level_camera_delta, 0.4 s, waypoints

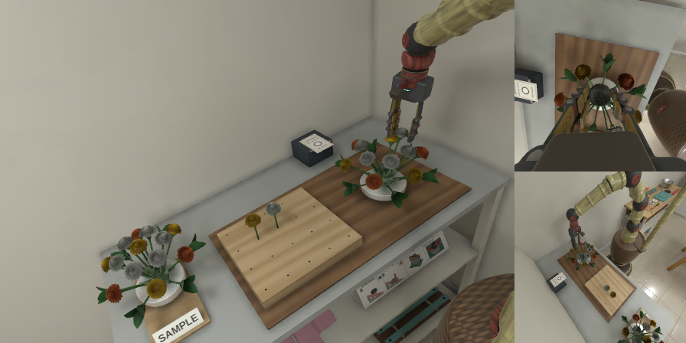R 325 566 848, -8 99 8, 68 11 -73, 44. Base. Camera 761, -12 59 80, 98 20 0

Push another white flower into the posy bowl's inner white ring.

R494514496500500500491 B501499500
